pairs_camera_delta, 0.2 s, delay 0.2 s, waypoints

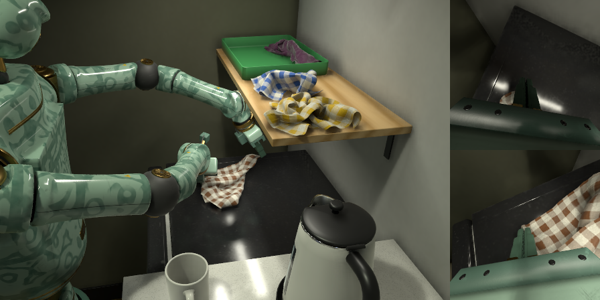R -74 77 1231, 5 27 96, 100 0 -5, 2. L 120 8 1249, 44 70 56, 34 45 -83, 2. Base. Camera 679, -1 -87 -48

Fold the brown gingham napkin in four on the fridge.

R: position x=+0 y=+3 z=-5 rotation rx=-1.1 ry=+0.1 rz=+0.1 grip=-2 | L: position x=+0 y=-3 z=+0 rotation rx=+0.5 ry=+0.0 rz=-1.1 | base forward=+0 left=+0 turn_left=+0.0
